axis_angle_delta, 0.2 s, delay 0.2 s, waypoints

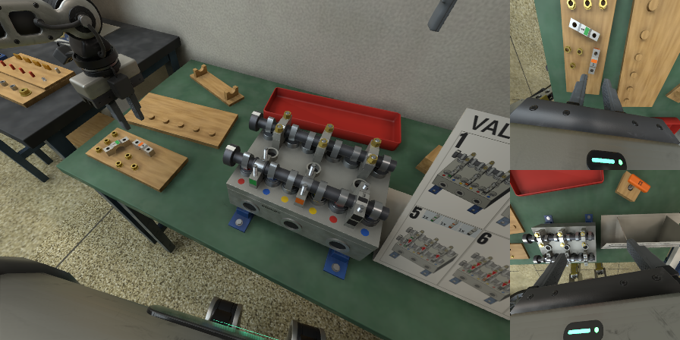R 468 -178 359, 0 0 -100, 0 -100 0, 110. L 432 391 121, 0 -1 -100, 95 -32 0, 28. Base. Head 14 53. Camera 111 19 470, 58 15 -80, 25 -97 0

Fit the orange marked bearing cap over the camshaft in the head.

right position: 0.0 0.0 0.0
left position: 0.6 3.1 -4.1; rotation: 0.52 -0.26 -0.81 1.2
base: 0.0 0.0 0.0
